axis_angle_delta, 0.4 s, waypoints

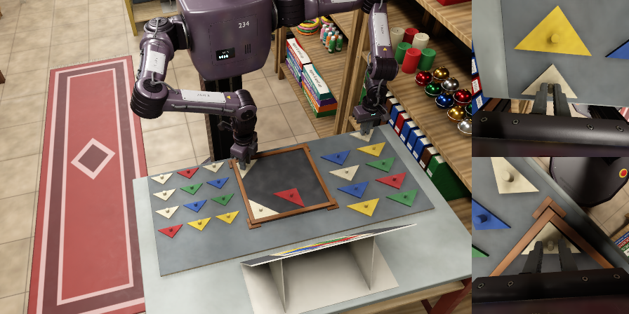R 355 -49 38, 0 0 -100, -68 74 0, 24. L 358 426 34, 0 0 -100, -8 -100 0, 9. Base. Camera 1288 -331 1153, -65 17 -74, 31 95 -5

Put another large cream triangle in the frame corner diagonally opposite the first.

right position: 0.1 -2.3 2.7; rotation: -0.01 -0.01 -1.00 3.5
left position: 0.1 -2.2 2.7; rotation: -0.01 0.00 1.00 10.3; gripper: 0.6
base: 0.0 0.0 0.0
